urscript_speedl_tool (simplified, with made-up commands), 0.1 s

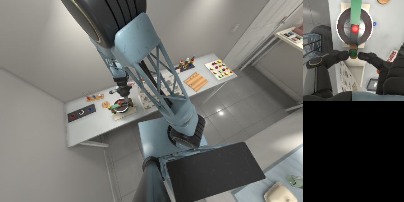R -224 768 417, -10 99 -5, -41 0 91, 21, tips 0 -24 158, 30 125 157, 0 21 160, -30 121 161. Base. Camera 983, 0 89 45, 100 0 0

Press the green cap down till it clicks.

speedl(in_tool([0.000, 0.000, 0.000, 0.00, 0.00, 0.00]), a=5)
rq_move(231)
set_thumb([0.000, 0.010, 0.000])
set_index([0.000, 0.000, 0.000])
set_middle([0.000, -0.011, 0.000])
set_ring([0.000, 0.000, 0.000])
set_base([0.000, 0.000, 0.00])
